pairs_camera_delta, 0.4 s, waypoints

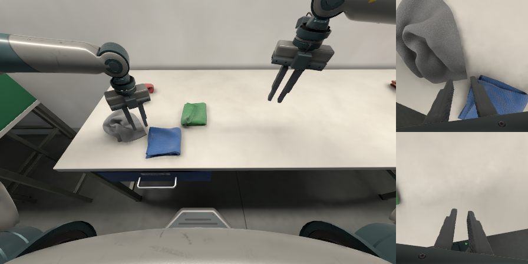R 279 -124 474, 0 62 79, 94 27 -21, 22. L -247 -30 558, -7 64 76, 84 -37 39, 36. Base. Head 0 52. Camera 1289, 0 -61 -79

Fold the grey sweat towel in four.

R: position x=+0 y=+0 z=+0 | L: position x=-6 y=+35 z=+43 rotation rx=+0.1 ry=+0.2 rz=+0.0 | base forward=+0 left=+0 turn_left=+0.0
